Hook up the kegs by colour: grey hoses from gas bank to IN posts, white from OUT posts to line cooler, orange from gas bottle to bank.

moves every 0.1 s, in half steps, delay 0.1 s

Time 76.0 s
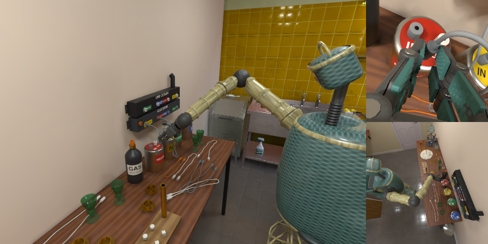C521 R470636537440569540540482590017e596545571

hold
hold
R502500501
hold
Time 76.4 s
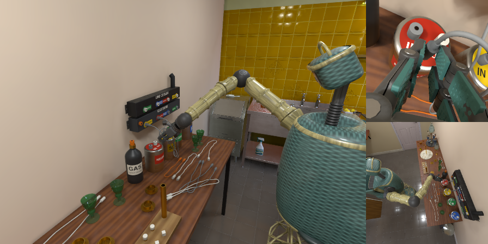C521 R470636537440569540540483590017e596545572

hold
hold
hold
hold
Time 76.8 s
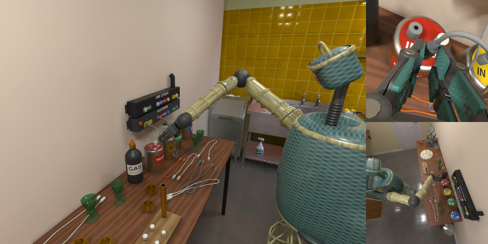C521 R470636537440569540541483590017e596545572

hold
hold
R480504503
R461508507498500499500
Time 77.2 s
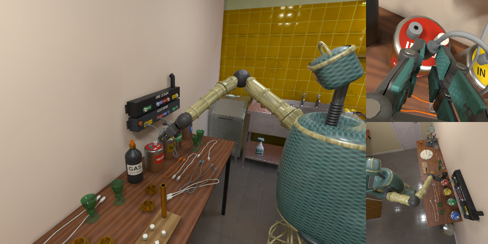C521 R470636537440569540541483590016e596545572

R449510507e470522489
R445510510498500499500e467528490
R450510510e469522486
R457512509e471522487
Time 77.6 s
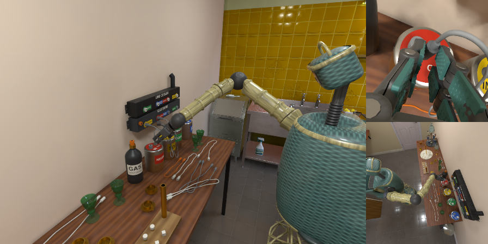C521 R459638539441570540541483590016e590549569

R473516504500500500500
R490520502
R500516500
R501512498
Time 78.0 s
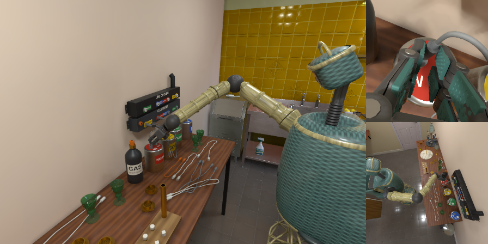C521 R453642540441571539541484590016e586552567

R501512498
R500514500499500497500
R500516500
R500520500
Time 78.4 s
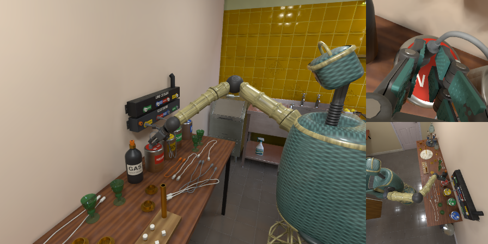C521 R453644540441570539540484590016e585553567

R500520500497500496500
hold
hold
hold
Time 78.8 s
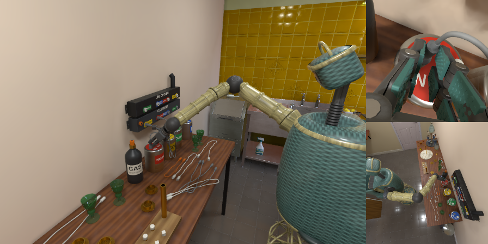C521 R453645540441571539541484590016e584554567

R499520502497500494500
R499526502491500491500e497520510
R500534504489500490500
R499540506490500488500
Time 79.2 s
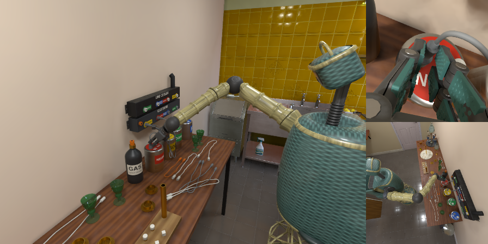C521 R453645540442573537540486591016e584555567

R500546509489502486500
R500550509489502486500
R499552511
hold
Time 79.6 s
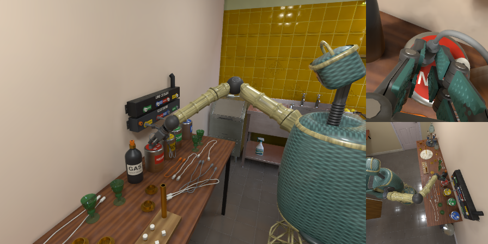C521 R453646540443575533539490591016e585556569

hold
R499544511497502487500
hold
hold
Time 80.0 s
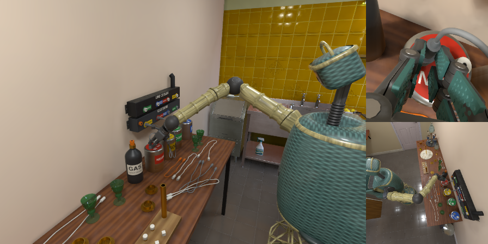C521 R453647540443576533539490591015e585556569

R499548511493502492500
R499550511489502494500
R499552511488500494500
R499546511489500494500
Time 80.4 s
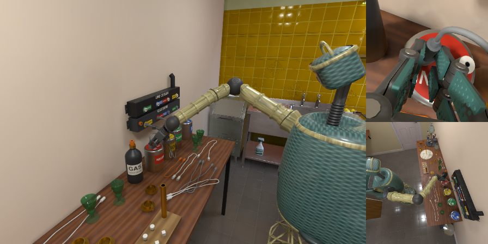C521 R453648540442576529539495592016e586558570

R500546509493502492500
hold
hold
R499532506497502492500e492520503
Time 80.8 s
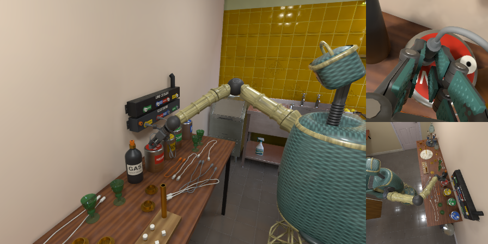C521 R453648540440575527539498592015e587558572

R498518504498500495500
R499506502499500497500
R500494500502500501500
R500492500
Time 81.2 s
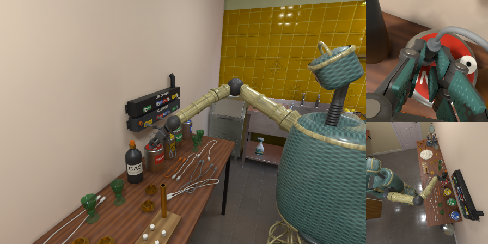C521 R453648540440575527539499592015e588559573

hold
hold
R500492500501500503514
hold
hold
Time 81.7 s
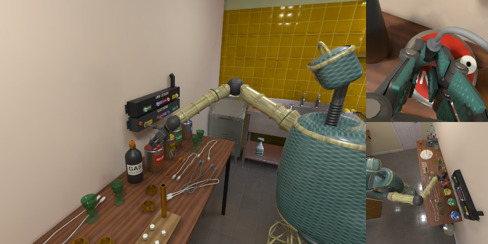C521 R453648540440575527539498592018e588558573

R501502498
hold
hold
hold
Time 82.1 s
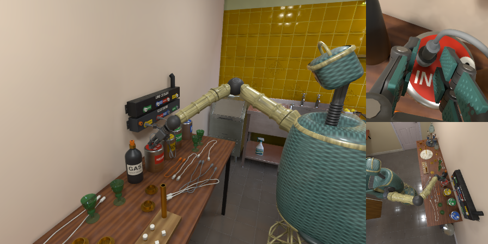C521 R453647540439575527539498592030e588558573

hold
hold
R514484494
R532466485498502499500e524480510
R554458478490516502500e533474515
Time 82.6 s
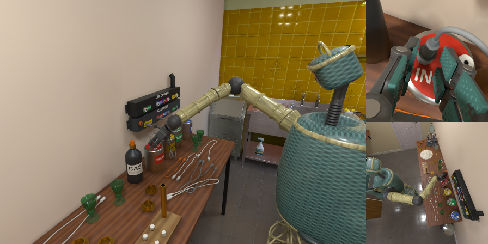C521 R455645540439575527539498592030e589557573

R570470473482532504500e534474513
R569484475474548507500e526484511
R565498479469562509500e514494507
R557506485469566509500e504500505
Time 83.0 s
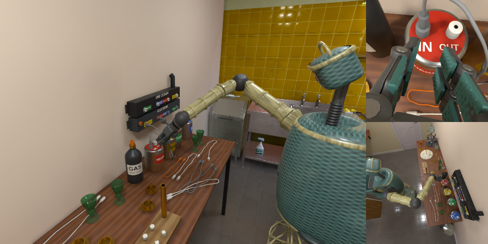C521 R469639535444577531562514577030e596552576

R555510486468568510500e501504503
R552512486469570513500e499504502
R551514488473572513500e497506501
R550514490477570515500e496506500
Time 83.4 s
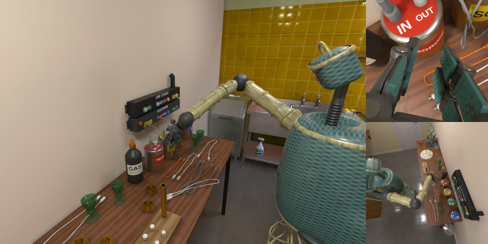C521 R481641532455581538589534532030e597552577

R552516491478570516500e497506501
R553516494479572518500e497506501
R551516497481572519500e496508503
R552516500484572519500e498508504
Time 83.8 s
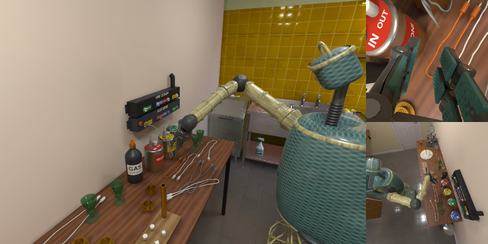C521 R493644531467583545585547477030e597553578

R551516502485572519500e498508504
R552516504489572521500e498510504
R550514508491572522500e500510504
R549516510493574523500e501512507
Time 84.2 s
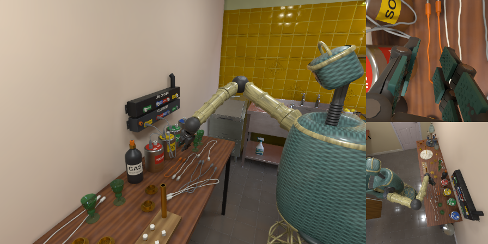C521 R504648532479584551553553434030e597555579

R550518512496574525500e501512507
R549518514498570526500e502510505
R548518516501570525500e503512508
R548518516502572526500e501512507
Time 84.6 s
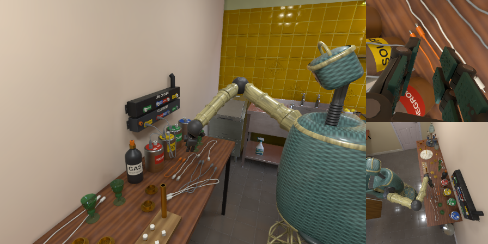C521 R515651535492583556500556417030e598557581

R546520515506570528500e499514506
R546520515509570530500e499514506
R547520513510570528500e499514506
R545522512512568529500e495486488
